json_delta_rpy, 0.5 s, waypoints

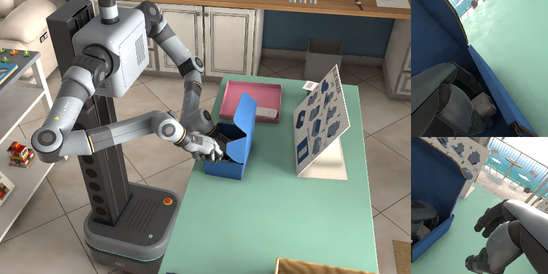R 482 -246 972, 4 22 -97, 97 22 10, 44, tips 16 17 124, 26 77 125, 6 77 124, -13 40 67. L 510 -89 799, 0 -2 -100, -100 -2 0, 31, tips 17 -21 124, 26 -69 125, 6 -69 124, -14 -43 56. Base. Camera 822 -1305 1985, -24 73 -64, 96 29 -2

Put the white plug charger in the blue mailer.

{"right": {"position": {"x": -0.1, "y": 0.1, "z": 0.1}, "thumb": {"thumb_x": 0.1, "thumb_y": 0.1, "thumb_z": 0.0}, "index": {"index_x": 0.5, "index_y": -0.4, "index_z": 0.0}, "middle": {"middle_x": 0.0, "middle_y": 0.1, "middle_z": 0.6}, "ring": {"ring_x": -0.2, "ring_y": 0.5, "ring_z": -0.3}}, "left": {"position": {"x": 0.1, "y": -0.2, "z": 0.7}, "grip": 0.49, "thumb": {"thumb_x": -0.2, "thumb_y": 8.7, "thumb_z": 0.1}, "index": {"index_x": 1.2, "index_y": -10.2, "index_z": 0.1}, "middle": {"middle_x": 0.0, "middle_y": -10.2, "middle_z": 0.2}, "ring": {"ring_x": 0.0, "ring_y": 1.0, "ring_z": 3.5}}}
